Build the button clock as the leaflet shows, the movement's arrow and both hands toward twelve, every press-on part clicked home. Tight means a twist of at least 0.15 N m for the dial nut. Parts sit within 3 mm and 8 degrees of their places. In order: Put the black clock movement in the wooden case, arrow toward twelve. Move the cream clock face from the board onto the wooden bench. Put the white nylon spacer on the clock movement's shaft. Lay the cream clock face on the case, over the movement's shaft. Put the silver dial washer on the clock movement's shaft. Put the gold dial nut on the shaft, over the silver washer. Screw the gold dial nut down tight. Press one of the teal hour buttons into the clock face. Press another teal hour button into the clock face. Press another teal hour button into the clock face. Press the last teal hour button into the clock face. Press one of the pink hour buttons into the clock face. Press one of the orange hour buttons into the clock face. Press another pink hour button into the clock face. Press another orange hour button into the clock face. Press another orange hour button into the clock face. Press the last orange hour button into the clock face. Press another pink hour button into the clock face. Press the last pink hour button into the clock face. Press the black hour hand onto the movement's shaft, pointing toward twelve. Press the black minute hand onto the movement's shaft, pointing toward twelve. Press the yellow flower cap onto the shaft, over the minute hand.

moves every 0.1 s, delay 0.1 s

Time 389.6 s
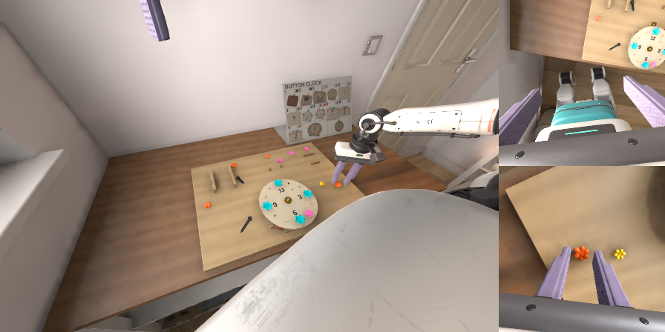C543 R588628356500600500402500518035e619526297 L465507287500600500579500561128e438471224

R500504500
hold
hold
R500500500500500500480
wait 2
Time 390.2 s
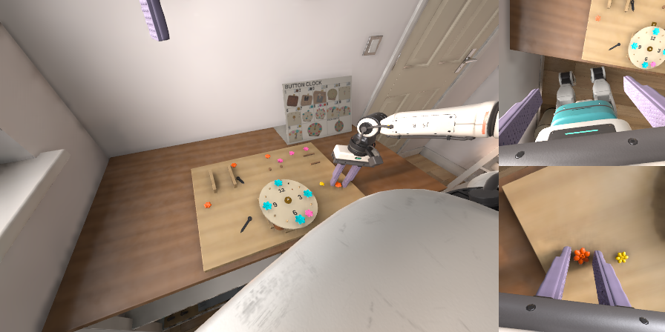C543 R588631356500600500401500516035e618527298 L465507287500600500579500561128e438471224

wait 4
R500500500500500500492
hold
hold
R499493499
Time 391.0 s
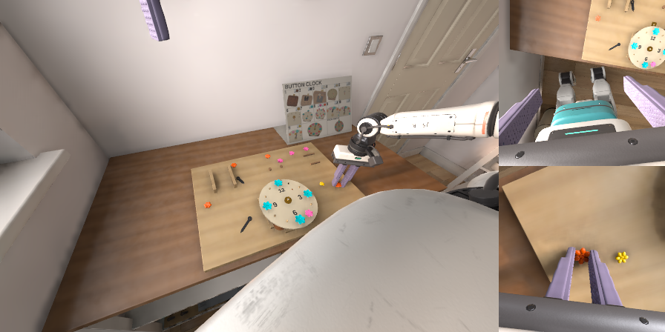C543 R588631356500600500401500516022e618527298 L465507287500600500579500561128e438471224

R497485498
R488479491e505496489
R478476483
R470479477
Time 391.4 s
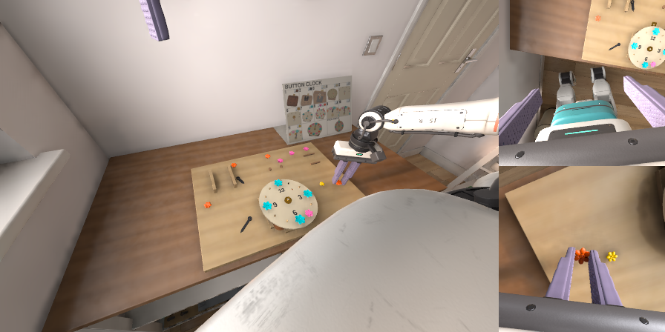C543 R584623353500600501401500516022e620525295 L465507287500600500579500561128e438471224

R466484474499501500500
R464488473
R464491472
R463494472
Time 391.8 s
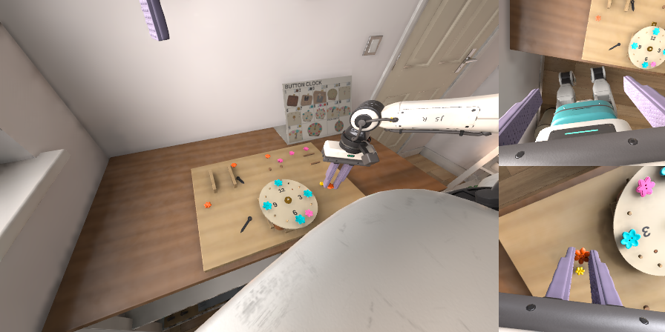C543 R569616341501600500402500517022e620523293 L465507287500600500579500561128e438471224

R464497473
R468501476500501501500
R475505481
R486508489
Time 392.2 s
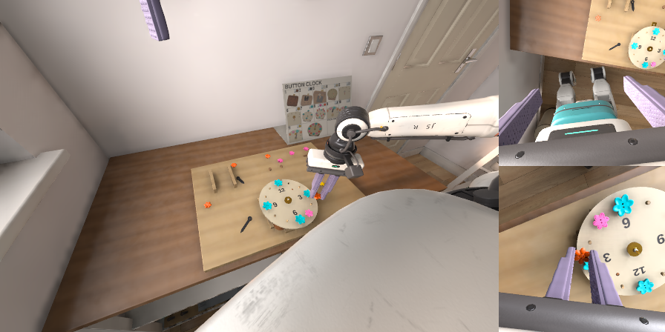C543 R554616330500600501402500518022e619525297 L465507287500600500579500561128e438471224

R495508496499500500500
R499505500
R500502500
hold
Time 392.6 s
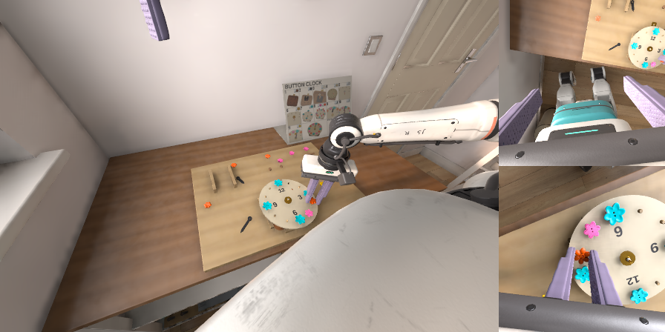C543 R552618328500600500402500518022e617528300 L465507287500600500579500561128e438471224

hold
R501502501
R501503501
R500504500
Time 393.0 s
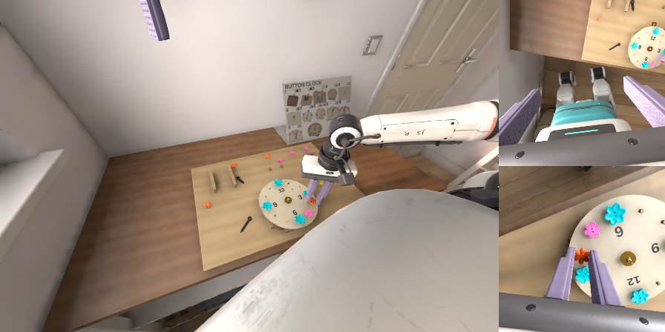C543 R552619328500600500402500518022e617528300 L465507287500600500579500561128e438471224

R500505500
R500506500
R500507500
R500507500
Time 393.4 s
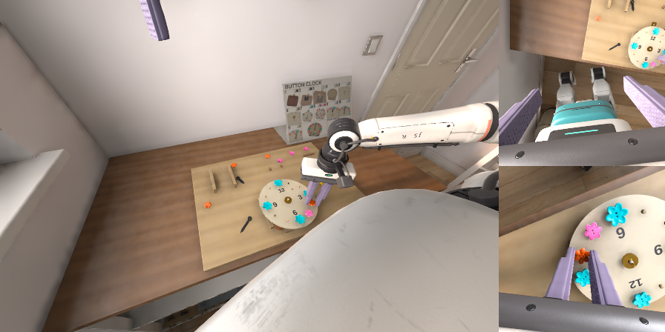C543 R552621328500600500402500518022e617528301 L465507287500600500579500561128e438471224

R500507500
hold
hold
R500503500
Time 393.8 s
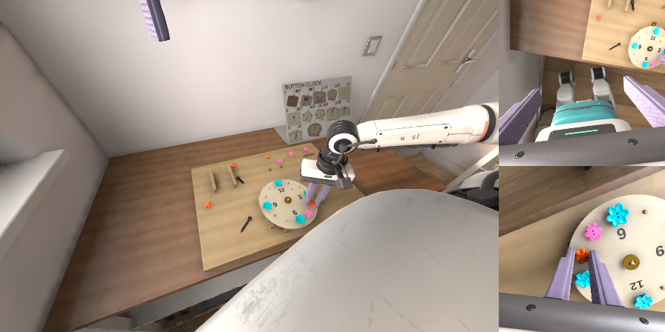C543 R552622328500600500402500518022e617529302 L465507287500600500579500561128e438472225

R500500500
R500498500
R500497500
hold
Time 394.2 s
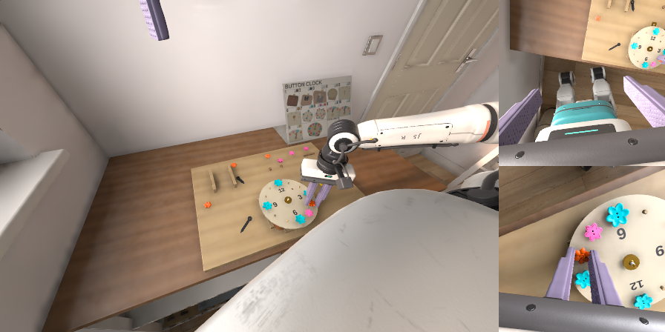C544 R552622328500600500402500520022e617528300 L465506288500600500580500560128e437471225

R500498500
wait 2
R500500500
R500501500500500500510
R500501500500500500509
